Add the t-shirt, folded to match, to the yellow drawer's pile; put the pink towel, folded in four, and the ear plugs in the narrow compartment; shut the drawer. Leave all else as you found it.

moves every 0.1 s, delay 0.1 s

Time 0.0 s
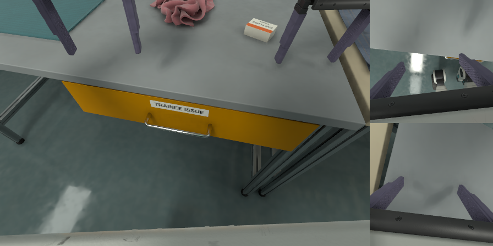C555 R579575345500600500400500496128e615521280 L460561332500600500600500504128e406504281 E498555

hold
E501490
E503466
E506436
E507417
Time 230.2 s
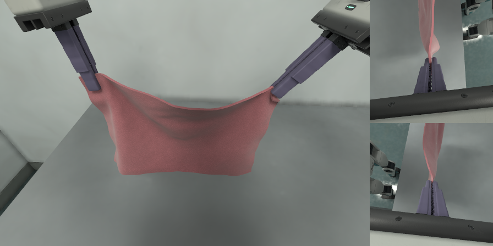C540 R548552327447585503506500600002e622524267 L455552332514599499494500400003e402510277 E500540

hold
hold
hold
hold
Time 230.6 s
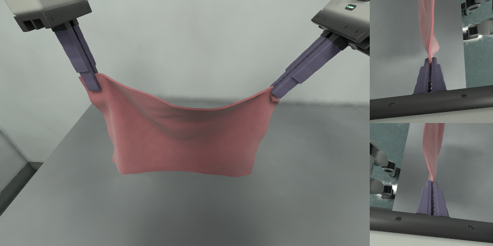C540 R548552327447585503506500600002e622524267 L455552332514599499494500400003e402510277 E500540

hold
hold
B501500500
B509500502
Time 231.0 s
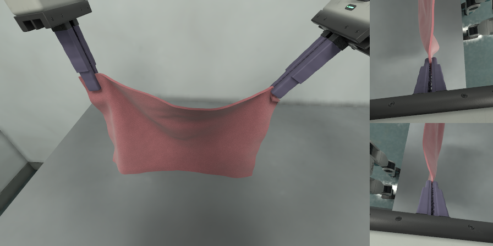C540 R548552327447585503506500600002e622524267 L455552332514599499494500400003e402510277 E500540

B523500506
B538500509
B547500511
B546501511
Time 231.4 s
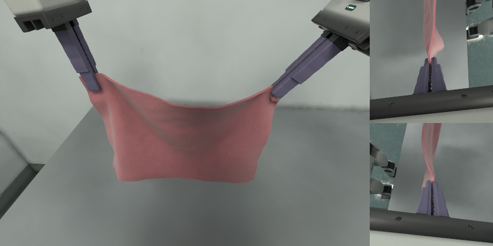C540 R548552327447585503506500600002e621524271 L455552333514599500494500400003e401510280 E500540

B536501509
R499499497 B521500505
hold
hold
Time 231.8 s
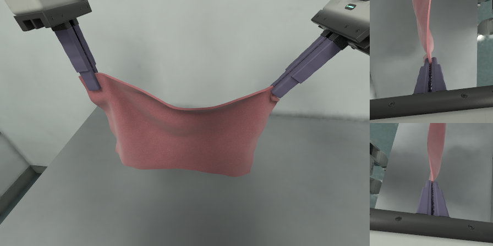C541 R548553327447585502506501600002e622524267 L455553332514599499494499400003e402509276 E500540

hold
hold
hold
hold
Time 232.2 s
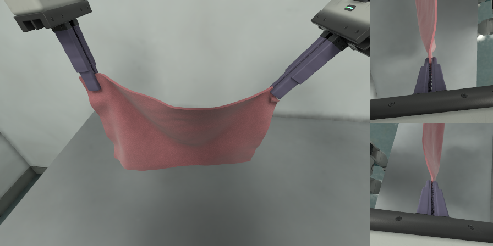C540 R548552327447585503506500600002e622524267 L455552332514599499494500400003e402510277 E500540

hold
hold
hold
hold
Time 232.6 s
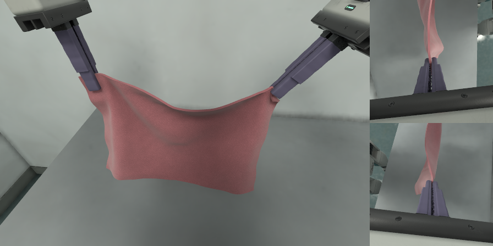C540 R548552327447585503506500600002e622524267 L455552332514599499494500400003e402510277 E500540

hold
hold
hold
hold
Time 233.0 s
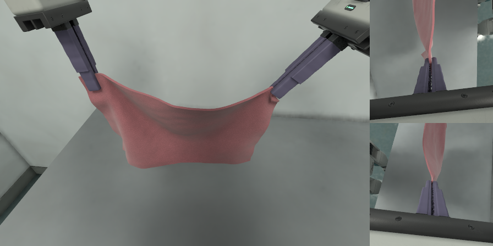C540 R548552327447585503506500600002e622524267 L455552332514599499494500400003e402510277 E500540

hold
hold
hold
hold
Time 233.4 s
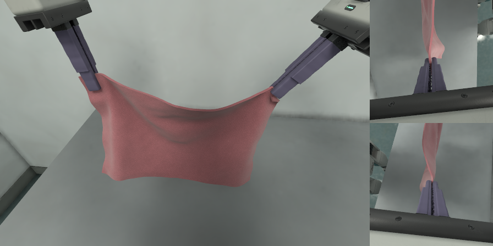C540 R548552327447585503506500600002e622524267 L455552332514599499494500400003e402510277 E500540

hold
hold
hold
hold
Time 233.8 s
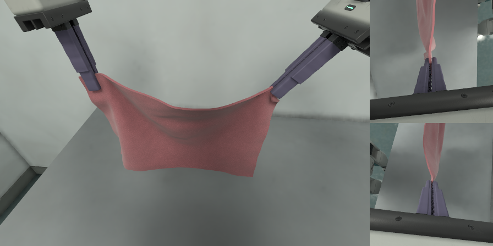C540 R548552327447585503506500600002e622524267 L455552332514599499494500400003e402510277 E500540

hold
hold
hold
hold
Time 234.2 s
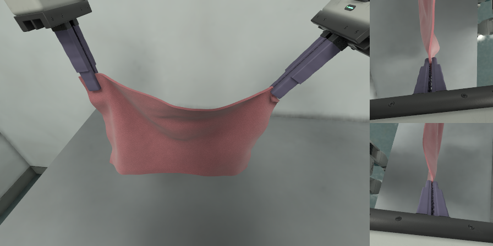C540 R548552327447585503506500600002e622524267 L455552332514599499494500400003e402510277 E500540

hold
hold
hold
hold
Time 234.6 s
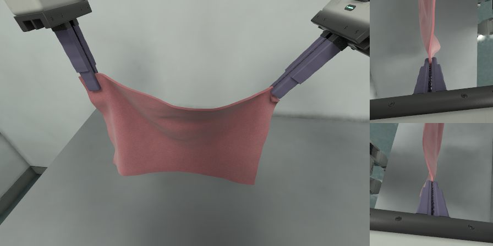C540 R548552327447585503506500600002e622524267 L455552332514599499494500400003e402510277 E500540

hold
hold
hold
R499500501 L499500501
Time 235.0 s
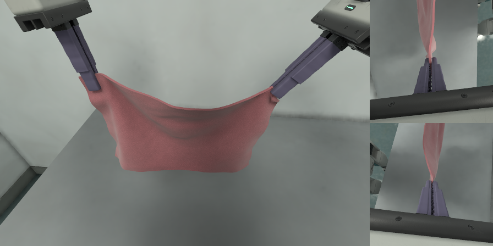C540 R548552327447585503506500600002e622524267 L455552332514599499494500400003e402510277 E500540

R498501502 L498501502
R497502503501500501500 L496503504
R495504504501500502500 L493505506501500501500
R493505506501500502500 L491506508
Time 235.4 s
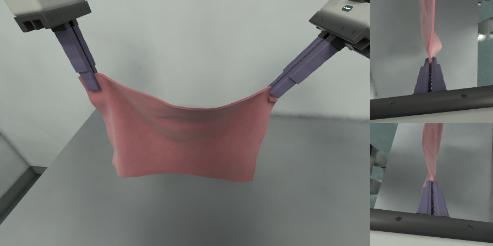C540 R547553328446584504506500600002e621525268 L453553334513599499494500400003e402510277 E500540

R491506509502500502500 L488507511502501502500
R489507512502501503500 L485509514502501502500
R487508513502501504500 L483510516502501502500
R486509514503500504500 L482511517503501502500
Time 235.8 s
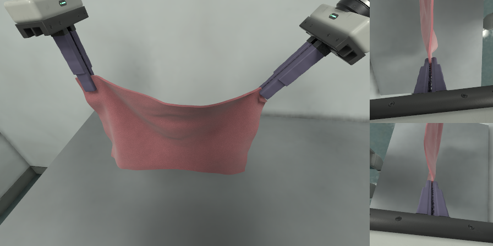C540 R543556332443582506507498600002e620527270 L448557339511599501493502400003e401512278 E500540

R485510514503500504500 L481512518503501502500
R484510514503501504500 L481513519503501503500
R485510515503501504500 L481513519503501503500
R486510515503501504500 L481512518503501502500
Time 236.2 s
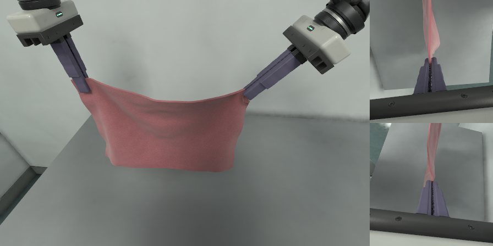C540 R536560338439578509508494600002e618530273 L440562347507600505492506400003e401515280 E500540

R486510514503501503500 L482511517503501502500e501503503
R486510513503501503500 L483512516e502502502
R488511512 L485513515502501501500
R489512512502500502500 L486513514503501501500
